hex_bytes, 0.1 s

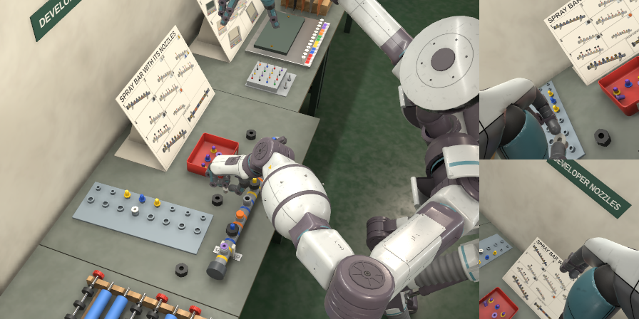R 63 897 1357, 0 100 0, -99 0 10, 119, tips 21 -14 152, 30 130 154, 6 130 155. L 6 1251 1038, -8 100 3, 93 8 -35, 5, tips 25 -39 133, 27 -73 136, 9 -55 79. Base. Camera 1398, 3 73 68, 100 -4 0

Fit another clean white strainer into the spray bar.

8008008008008008000008008008008008008008008008008628BD823800800800FFF800800800800800800800800800800800800
